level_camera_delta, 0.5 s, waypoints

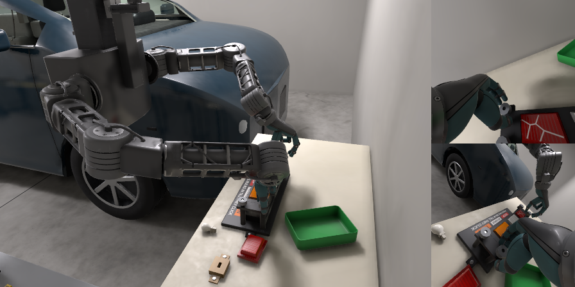R 101 555 707, 1 100 -2, 8 2 100, 34, tips 14 22 124, 24 71 125, 7 72 125, -10 40 64. L 214 553 989, -1 100 1, -100 -1 -7, 34, tips 15 -22 125, 24 -71 126, 6 -71 125, -10 -40 65. Base. Camera 1517, -3 45 89, 100 6 0

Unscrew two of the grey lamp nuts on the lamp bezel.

R501497501502599498499t500500500i500500500m500501500r500500501 L499499500499610500501t500500500i500500500m500499500r500500501 B500500500
